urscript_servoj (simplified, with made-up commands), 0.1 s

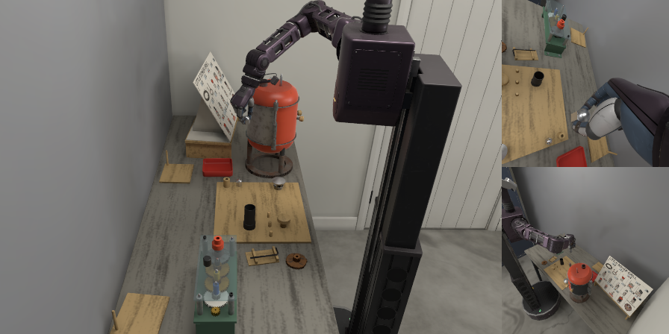R joints 99 71 -126 118 80 -40 -8, 407 -236 339, -9 -19 -98, 56 80 -21, 9, tips 13 24 104, 13 53 105, 6 37 52, -9 35 47, -19 36 43. Torso joints 918. Base. Camera 201 1106 983, 12 -84 -52, -99 -15 3
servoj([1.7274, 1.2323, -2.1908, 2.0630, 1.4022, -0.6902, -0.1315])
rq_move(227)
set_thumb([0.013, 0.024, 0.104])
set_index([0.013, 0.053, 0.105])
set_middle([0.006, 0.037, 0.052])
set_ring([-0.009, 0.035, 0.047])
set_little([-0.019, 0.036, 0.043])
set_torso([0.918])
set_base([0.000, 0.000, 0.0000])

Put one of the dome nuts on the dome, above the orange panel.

servoj([1.7300, 1.2440, -2.1922, 2.0704, 1.3998, -0.6909, -0.1352])
rq_move(255)
set_thumb([0.014, 0.039, 0.099])
set_index([0.015, 0.039, 0.101])
set_middle([0.005, 0.037, 0.052])
set_little([-0.018, 0.036, 0.042])
set_base([-0.040, -0.019, 0.0739])
